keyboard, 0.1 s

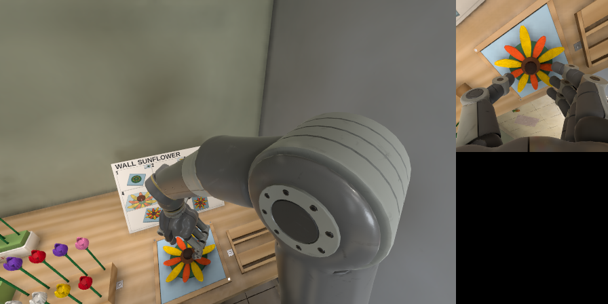R -144 627 332, 3 100 -1, 97 -3 -22, 70, tips 0 -48 176, 30 45 178, 0 46 178, -30 45 178. Base. Camera 752, 0 60 80, 100 0 0

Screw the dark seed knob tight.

> d5 r17 s5 j1
